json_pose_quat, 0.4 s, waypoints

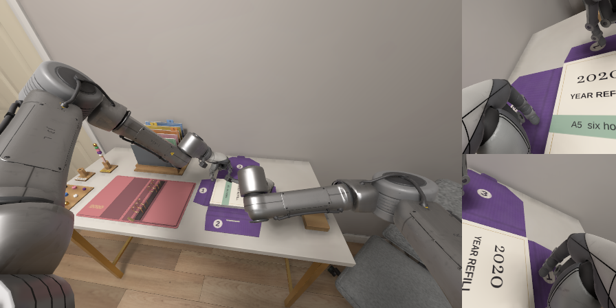R 558 11 45, 0 -1 -100, 93 -38 0, 48, tips 11 7 134, 16 95 135, 7 47 74, -11 44 66. L 654 193 45, 0 -1 -100, -70 71 0, 47, tips 11 -7 134, 15 -92 136, 7 -48 70, -11 -46 62. Base. Camera 141 22 557, 79 19 -58, 24 -97 0
{"right": {"position": [0.558, 0.011, 0.045], "rotation": [0.003, 0.830, 0.557, 0.000], "gripper": 0.048, "thumb": [0.011, 0.007, 0.134], "index": [0.016, 0.095, 0.135], "middle": [0.007, 0.047, 0.074], "ring": [-0.011, 0.044, 0.066]}, "left": {"position": [0.654, 0.193, 0.045], "rotation": [0.003, 0.379, -0.925, 0.004], "gripper": 0.047, "thumb": [0.011, -0.007, 0.134], "index": [0.015, -0.092, 0.136], "middle": [0.007, -0.048, 0.070], "ring": [-0.011, -0.046, 0.062]}, "base": [0.000, 0.000, 0.000]}

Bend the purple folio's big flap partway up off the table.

{"right": {"position": [0.559, 0.010, 0.066], "rotation": [0.000, 0.742, 0.670, -0.002], "gripper": 0.051, "thumb": [0.011, 0.005, 0.134], "index": [0.016, 0.096, 0.135], "middle": [0.007, 0.047, 0.080], "ring": [-0.011, 0.043, 0.071]}, "left": {"position": [0.655, 0.193, 0.065], "rotation": [-0.001, 0.512, -0.859, 0.003], "gripper": 0.052, "thumb": [0.011, -0.005, 0.134], "index": [0.017, -0.097, 0.135], "middle": [0.007, -0.048, 0.079], "ring": [-0.011, -0.044, 0.070]}}
